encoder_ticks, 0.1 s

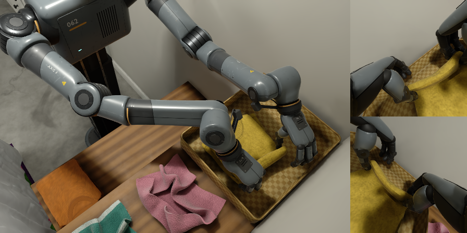R joints 77 6 -44 44 33 -62 42, 786 62 1243, 10 8 -99, 99 13 11, 3, tips 18 37 123, 24 56 125, 6 56 125, -13 49 121. L joints 58 18 -5 61 24 -66 7, 813 205 1255, 20 -11 -97, -97 13 -22, 49, tips 17 -14 124, 27 -80 125, 6 -80 125, -16 -80 121. Torso joints 865. Base. Camera 826 -260 2010, -37 33 -87, 64 77 2
2929,2120,1544,2546,2426,1340,2521,3,18,37,123,24,56,125,6,56,125,-13,49,121,2708,2251,1991,2740,2318,1295,2124,49,17,-14,124,27,-80,125,6,-80,125,-16,-80,121,865,0,0,2048

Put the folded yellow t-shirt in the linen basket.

2929,2120,1544,2546,2426,1340,2521,0,20,59,114,23,42,119,6,49,122,-13,49,121,2716,2258,1997,2759,2320,1278,2126,50,17,-14,124,27,-80,125,6,-80,125,-16,-80,121,865,0,0,2048
